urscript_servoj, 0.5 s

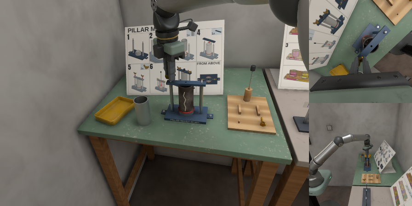R joints -18 46 33 62 -24 78 -88, 571 364 161, 0 0 -100, -70 -71 0, 12. Torso joints 437. Camera 8 213 460, 77 30 -57, 29 -95 -11
servoj([-0.3096, 0.8086, 0.5777, 1.0845, -0.4160, 1.3541, -1.5329])
rq_move(228)
set_torso([0.437])

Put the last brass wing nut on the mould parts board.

servoj([-0.2533, 0.7381, 0.5835, 1.1438, -0.3896, 1.3613, -1.5402])
rq_move(255)
